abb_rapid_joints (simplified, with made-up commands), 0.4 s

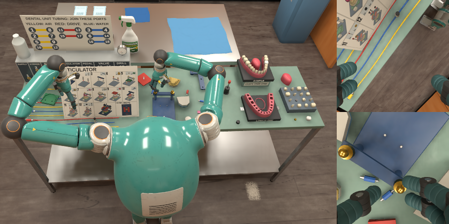R joints 94 48 -61 102 -88 100 134, 453 -85 137, 0 0 -100, -50 86 0, 26, tips 0 -22 145, 12 19 146, -12 21 146. L joints 110 111 -67 122 -60 104 -112, 310 378 277, 0 0 -100, -88 -47 0, 87, tips 0 54 145, 12 -50 147, -12 -50 147. Torso joints 462. Base. Camera -618 119 1387, 57 -15 -81, -17 -98 6
T_ROB_R: MoveAbsJ [94.4,47.8,-60.7,102.4,-87.7,99.7,134.5], v10, fine, tool0;
T_ROB_R: g_MoveTo 25.5;
T_ROB_R: Set_thumb [0.0,-22.4,145.1];
T_ROB_R: Set_index [11.5,18.9,145.8];
T_ROB_R: Set_middle [-11.5,21.5,146.2];
T_ROB_L: MoveAbsJ [109.6,111.2,-67.4,121.7,-60.0,104.3,-112.1], v10, fine, tool0;
T_ROB_L: g_MoveTo 87.1;
T_ROB_L: Set_thumb [0.0,54.3,145.4];
T_ROB_L: Set_index [11.5,-49.8,146.7];
T_ROB_L: Set_middle [-11.5,-50.1,146.7];
Set_torso [461.8];
Set_base [0.0,0.0,0.0];

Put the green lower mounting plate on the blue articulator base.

T_ROB_R: MoveAbsJ [97.1,64.7,-57.7,115.4,-75.8,100.9,127.1], v300, fine, tool0;
T_ROB_R: g_MoveTo 27.5;
T_ROB_R: Set_thumb [0.0,-23.5,145.1];
T_ROB_R: Set_index [11.5,22.1,145.9];
T_ROB_R: Set_middle [-11.5,22.1,146.2];
T_ROB_L: MoveAbsJ [105.6,112.9,-69.6,118.9,-63.6,101.4,-86.8], v100, fine, tool0;
T_ROB_L: g_MoveTo 81.4;
T_ROB_L: Set_thumb [0.0,48.7,145.8];
T_ROB_L: Set_index [11.5,-46.0,146.7];
T_ROB_L: Set_middle [-11.5,-46.2,146.7];
Set_base [0.0,-0.2,0.0];
